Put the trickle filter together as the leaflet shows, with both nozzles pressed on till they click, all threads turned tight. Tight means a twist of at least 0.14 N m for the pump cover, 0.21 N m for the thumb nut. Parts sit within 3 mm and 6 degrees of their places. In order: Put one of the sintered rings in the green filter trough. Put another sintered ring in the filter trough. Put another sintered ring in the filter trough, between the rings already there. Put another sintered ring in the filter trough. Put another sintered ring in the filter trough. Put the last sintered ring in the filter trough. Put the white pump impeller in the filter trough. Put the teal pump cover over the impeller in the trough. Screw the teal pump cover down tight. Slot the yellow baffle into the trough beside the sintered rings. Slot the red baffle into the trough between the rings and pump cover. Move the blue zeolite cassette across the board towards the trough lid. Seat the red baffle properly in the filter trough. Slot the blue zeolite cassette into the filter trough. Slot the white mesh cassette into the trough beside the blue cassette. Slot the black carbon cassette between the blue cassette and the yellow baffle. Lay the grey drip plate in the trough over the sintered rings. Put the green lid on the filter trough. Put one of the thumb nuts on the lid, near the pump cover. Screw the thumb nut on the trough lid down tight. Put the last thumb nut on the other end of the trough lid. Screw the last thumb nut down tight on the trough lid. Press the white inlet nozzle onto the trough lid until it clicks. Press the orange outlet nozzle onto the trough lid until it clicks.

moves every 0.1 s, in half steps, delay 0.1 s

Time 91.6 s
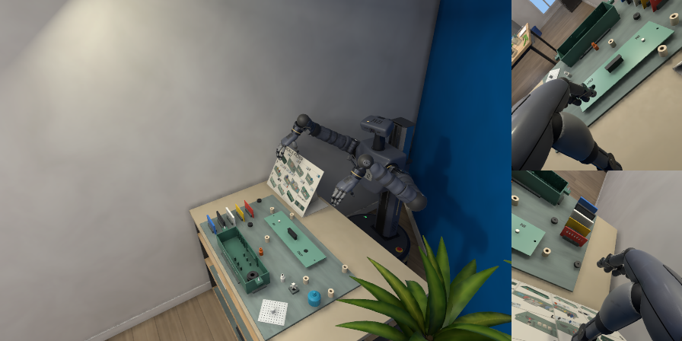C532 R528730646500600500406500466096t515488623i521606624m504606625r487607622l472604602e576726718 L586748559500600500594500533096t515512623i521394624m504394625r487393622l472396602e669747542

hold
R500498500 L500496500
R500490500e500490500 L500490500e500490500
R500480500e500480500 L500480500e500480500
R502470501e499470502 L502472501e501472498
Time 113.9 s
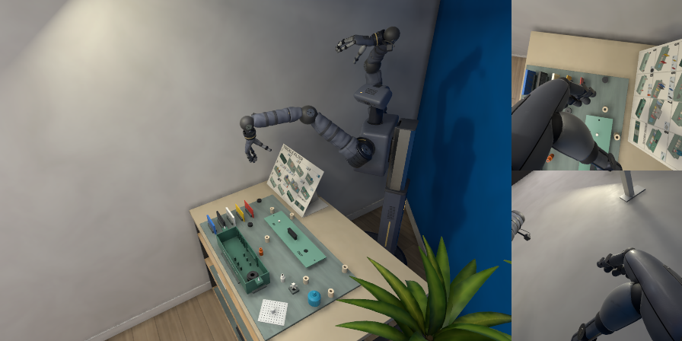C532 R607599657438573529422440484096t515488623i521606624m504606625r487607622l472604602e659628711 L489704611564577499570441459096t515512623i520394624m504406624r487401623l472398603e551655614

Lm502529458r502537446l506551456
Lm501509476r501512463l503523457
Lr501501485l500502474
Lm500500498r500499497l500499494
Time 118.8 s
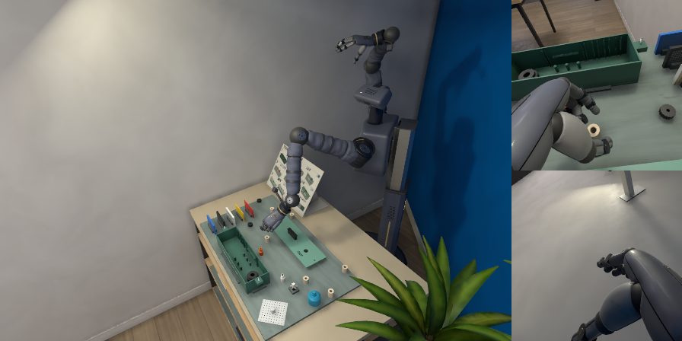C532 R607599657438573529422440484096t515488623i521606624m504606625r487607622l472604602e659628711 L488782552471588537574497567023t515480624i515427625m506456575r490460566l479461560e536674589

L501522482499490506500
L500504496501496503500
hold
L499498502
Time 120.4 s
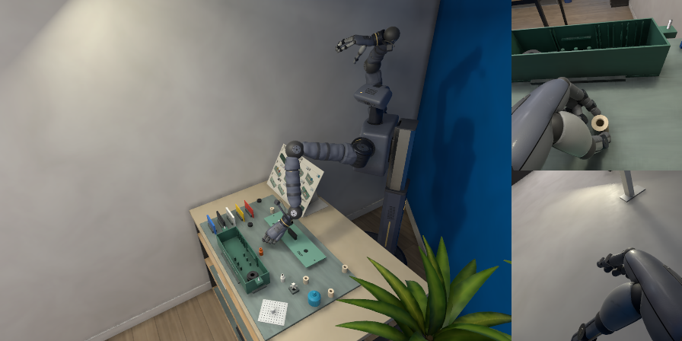C532 R607599657438573529422440484096t515488623i521606624m504606625r487607622l472604602e659628711 L487796548463587534569501573013t515473624i515432625m506457575r490460566l479461560e531689588

Lt500496500i500503500
L500496500t499500500i499500500
L500480500t500495499i500505499m500500499r500500499l500499499
L498458499502498501500t501491497i502510497m500500497r500500497l501500497e510460495
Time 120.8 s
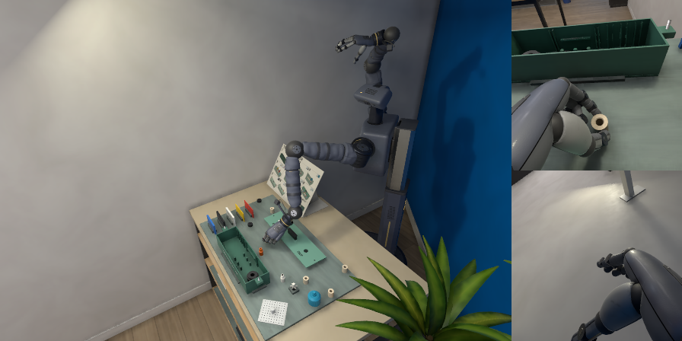C532 R607599657438573529422440484096t515488623i521606624m504606625r487607622l472604602e659628711 L487795548463587534569501572010t515470625i515433625m506457575r490460566l479461560e531689588

L488438488512496507500t501488497i502512497l501500497
L478428478525496513500t501489497m500500497r500500497l501499497
L471444471530500511500t501488497i501511497m500500497r500500497l501499497
L466466470532502505500m500500497r500500497
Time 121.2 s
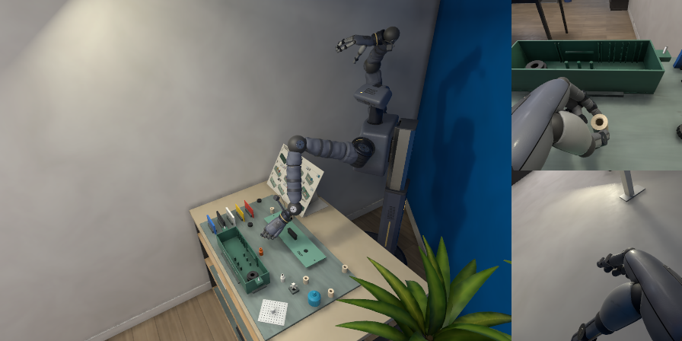C532 R607599658438573529422440484096t515488623i521606624m504606625r487607622l472604602e659628711 L484783546458582540567498574008t515469624i516435625m506456571r490460563l479461557e535679582

L464476471531504500500m500500497r500500497l500500498e528486414
L464478471526504495500e528494423
L462482470523504488500m500500497r500499497l500500498
L460486469520502482500
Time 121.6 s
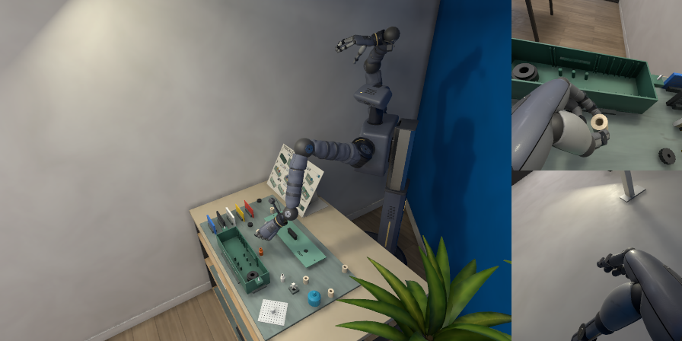C532 R607599657438573529422440484096t515488623i521606624m504606625r487607622l472604602e659628711 L477777540459570558569482570008t515469624i515435625m506456568r490460560l479460554e540675564

L460488469514496476500m500500497r500499498l500499498
L459490471506490471500
L458490472498484468500m500499498r499499499
L459490475493476470500
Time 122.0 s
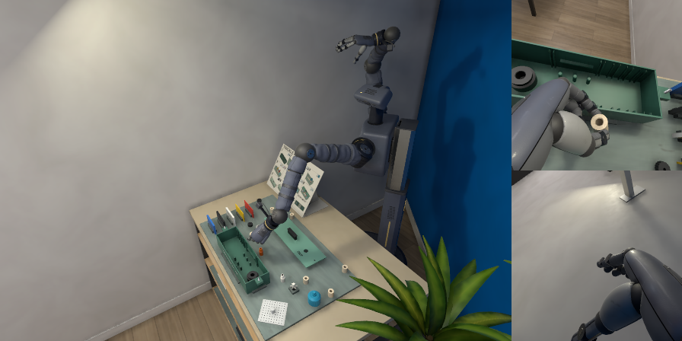C532 R607599657438573529422440484096t515488623i521606624m504606625r487607622l472604602e659628710 L469774533469570565563464569008t515469624i515435625m506456565r490459557l479459552e539680563

L461492476487468476500
L461492476481464481500m500499499r500499499l500499499
L461498476477460488500
L460502478473458495500e482554561
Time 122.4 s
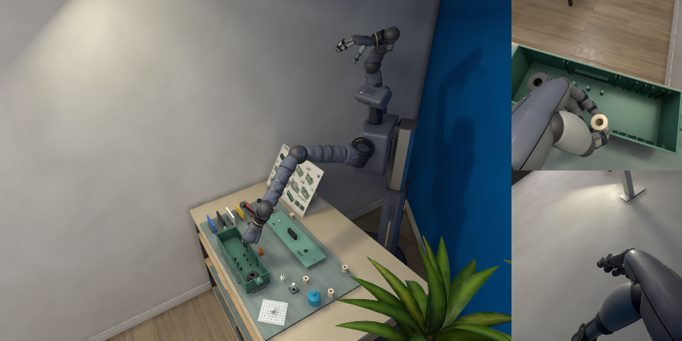C532 R607599657438573529422440484096t515488623i521606624m504606625r487607622l472604602e659628710 L459773527470582549536462585009t515469624i515435625m506455563r490458556l478458551e531692579

L461506479468458502500e488558563
L464510478465460512500
L464530478463466519500
L464550478464476520500
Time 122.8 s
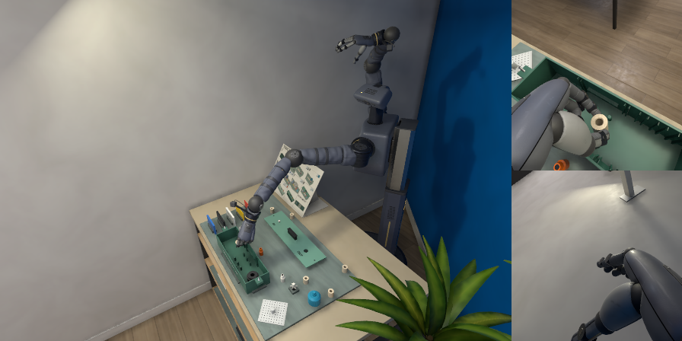C532 R607599657438573529422440484096t515488623i521606624m504606625r487607622l472604602e659628711 L451775521457589517510485598009t515469624i515435625m506455563r490458556l478458551e529708591

L475554487476490513500
L491544495
L499522497
L503504499500500500500
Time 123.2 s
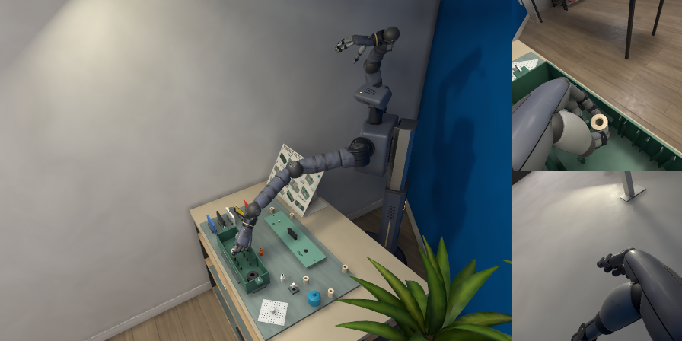C532 R607599657438573529422440484096t515488623i521606624m504606625r487607622l472604602e659628711 L446785518450587502504500600009t515469624i515435625m506455563r490458556l478458551e531722592

hold
hold
hold
hold
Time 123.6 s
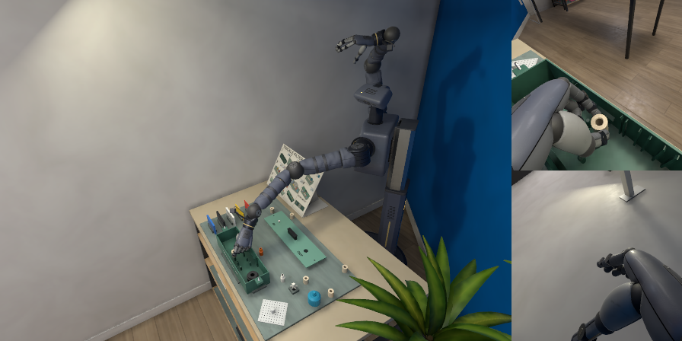C532 R607599657438573529422440484096t515488623i521606624m504606625r487607622l472604602e659628711 L446785518450587502504500600009t515469624i515435625m506455563r490458556l478458551e531722592

L498506499501500498500
L500514500502500497500
L500518500
L500520500
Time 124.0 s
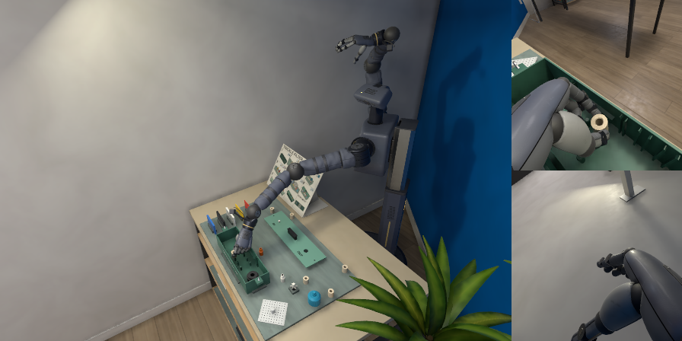C532 R607599657438573529422440484096t515488623i521606624m504606625r487607622l472604602e659628711 L446787518451587502504499600009t515469624i515435625m506455563r490458556l478458551e531724590

L500522500
L500524500
L501524498
L500522500
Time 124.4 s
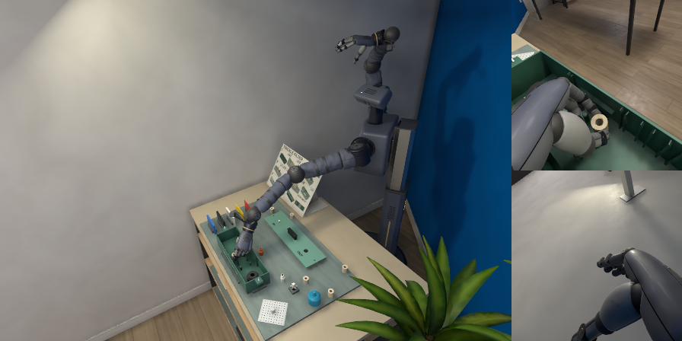C532 R607599657438573529422440484096t515488623i521606624m504606625r487607622l472604602e659628711 L446791518451587502504499600009t515469624i515435625m506455563r490458556l478458551e532727589

L500514500
L500506500
hold
hold
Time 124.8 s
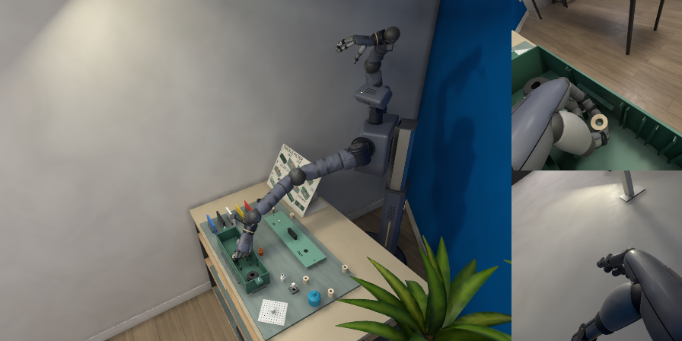C532 R607599657438573529422440484096t515488623i521606624m504606625r487607622l472604602e659628711 L446794518451587502504499600009t515469624i515435625m506455563r490458556l478458551e533729587

L500502500t501491497i501508498
Lt500497499i500503499
Lt500501500i500499500
L500500500t500502500i500498500
L500488500t500503500i500497500
L500470500t500502500e491470511
